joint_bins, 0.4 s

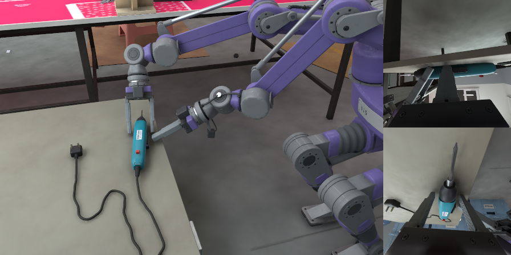R joints 18 74 96 39 84 -105, 669 -276 416, 10 57 -82, -98 17 0, 62. L joints -35 62 135 -57 30 58, 628 -218 419, 85 -15 -50, 17 98 0, 0. Torso joints 11. Camera 741 629 1026, -21 -80 -56, -97 26 0

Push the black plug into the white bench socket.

131 123 125 128 130 126 196 126 119 132 126 130 130 1 128
